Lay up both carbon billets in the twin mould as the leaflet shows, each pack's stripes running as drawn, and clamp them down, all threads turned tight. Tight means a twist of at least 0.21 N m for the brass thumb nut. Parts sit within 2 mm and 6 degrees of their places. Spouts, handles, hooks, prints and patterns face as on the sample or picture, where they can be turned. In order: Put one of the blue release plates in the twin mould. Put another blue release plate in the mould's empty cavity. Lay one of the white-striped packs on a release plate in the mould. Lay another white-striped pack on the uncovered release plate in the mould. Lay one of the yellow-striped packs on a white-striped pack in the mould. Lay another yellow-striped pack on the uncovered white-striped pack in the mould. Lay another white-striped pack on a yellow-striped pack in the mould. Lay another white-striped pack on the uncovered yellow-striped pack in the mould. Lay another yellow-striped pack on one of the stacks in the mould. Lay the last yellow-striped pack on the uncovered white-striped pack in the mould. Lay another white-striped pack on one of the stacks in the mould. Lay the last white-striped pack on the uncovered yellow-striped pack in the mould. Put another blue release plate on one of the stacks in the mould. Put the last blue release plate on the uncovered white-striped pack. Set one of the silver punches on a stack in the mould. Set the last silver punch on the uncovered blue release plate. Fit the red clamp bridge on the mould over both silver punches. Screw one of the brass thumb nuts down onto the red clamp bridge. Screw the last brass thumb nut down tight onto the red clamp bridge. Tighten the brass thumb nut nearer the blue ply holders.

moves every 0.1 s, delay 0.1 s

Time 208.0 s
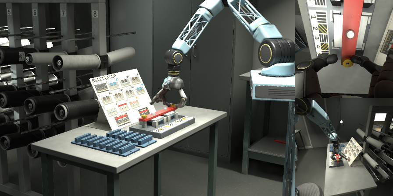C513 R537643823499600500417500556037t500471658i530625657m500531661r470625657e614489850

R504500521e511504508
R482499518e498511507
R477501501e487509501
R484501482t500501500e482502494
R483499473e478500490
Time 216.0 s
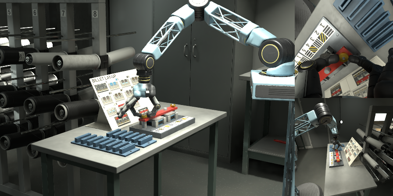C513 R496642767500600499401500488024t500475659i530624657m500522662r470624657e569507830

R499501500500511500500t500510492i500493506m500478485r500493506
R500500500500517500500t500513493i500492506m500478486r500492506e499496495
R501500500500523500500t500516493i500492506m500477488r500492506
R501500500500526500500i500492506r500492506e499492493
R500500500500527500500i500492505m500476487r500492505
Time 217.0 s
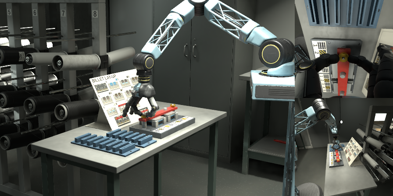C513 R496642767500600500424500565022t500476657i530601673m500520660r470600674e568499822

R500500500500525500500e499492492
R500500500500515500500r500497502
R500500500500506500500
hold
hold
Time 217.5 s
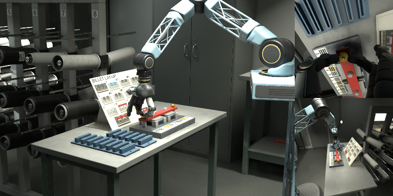C513 R496642767500600499441501581022t500476658i530596676m500520660r470595676e568497819

Rt500511494i500499500m500481490
Rt500504498m500493497
Rt500499500i500501500m500500501
Ri500501500m500501500
Rt500499500
Rt500499500m500501499
Rt500496500m500503499
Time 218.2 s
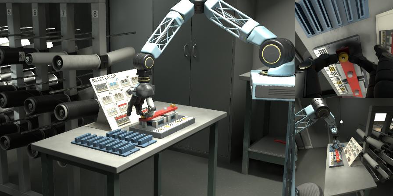C513 R496642767500600499442501581025t500474657i530596676m500522660r470595677e568497819

Rt500492501i500509495m500507500r500510495
Rt500489501i500517490m500510500r500517491
Rt500489503i500519489m500511502r500521487
Rt500494502i500518488m500508502r500517488
Ri500512491m500504502r500510492
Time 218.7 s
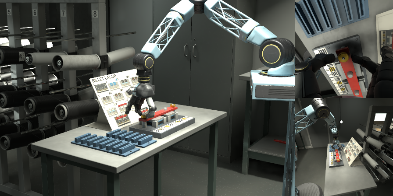C513 R496642767500600499442501581049t500462659i530617664m500535661r470616665e568497819

R500498500i500507494r500508493
R500489500
R501479500i500502498r500504496
R502471499r500505496e513483501
R503467497e515481501
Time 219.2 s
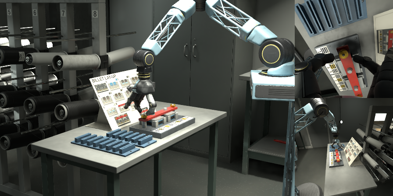C513 R497635767500600499442500581051t500462660i530623659m500536662r470622660e571492819

R507465495i500503497r500503497e517479499
R511464492e519477497
R516465489e520475495
R518466488e521475494
R517471488e518479494
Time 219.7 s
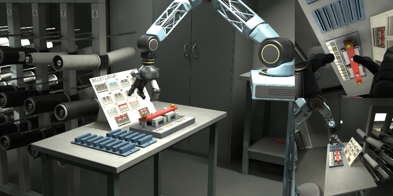C513 R503616763499600500442500581051t500462660i530622659m500536662r470625657e581479817

R513477490e514484496
R507488495e508492498
Re502498500
hold
R500500500
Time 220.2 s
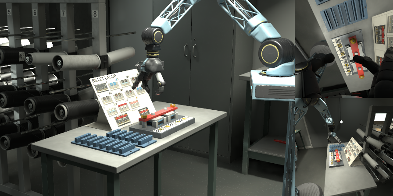C513 R506610760500600499442500581051t500462660i530622659m500536662r470625657e585475816

hold
hold
hold
hold
hold
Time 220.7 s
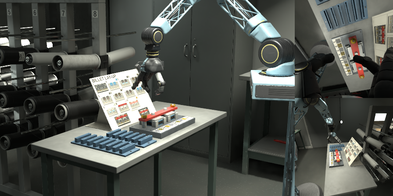C513 R507610760500600499442501581051t500462660i530622659m500536662r470625657e585475816

hold
hold
hold
hold
hold
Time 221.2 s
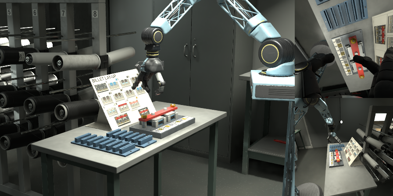C513 R507610760500600499442501581051t500462660i530622659m500536662r470625657e585475816

done
